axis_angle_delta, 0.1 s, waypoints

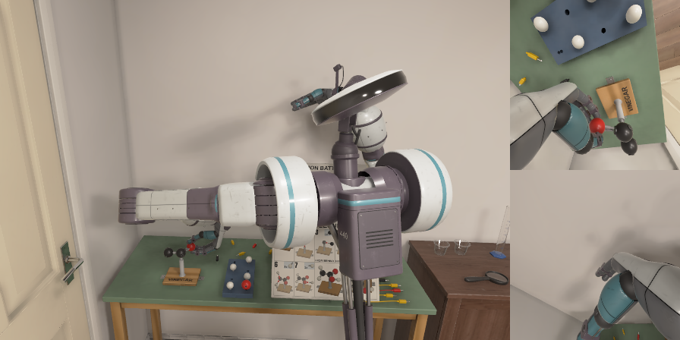R 620 -55 710, 24 89 -38, 94 -31 -13, 119, tips 21 -14 152, 30 130 154, 6 130 155. L 601 389 126, 17 94 -29, -22 33 92, 25, tips 21 -35 153, 34 -83 155, 8 -78 154. Base. Camera -762 471 926, 92 -24 -32, -25 -97 1

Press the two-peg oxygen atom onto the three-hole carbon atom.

right position: 0.0 0.1 0.1; rotation: 0.06 -0.69 -0.72 0.3; thumb: 0.0 0.0 0.0
left position: -0.1 0.2 0.0; gripper: 1.0; thumb: 0.5 -3.3 -1.2; index: -0.3 2.1 -0.7; middle: 0.0 1.4 -0.6
base: -0.1 0.0 0.0
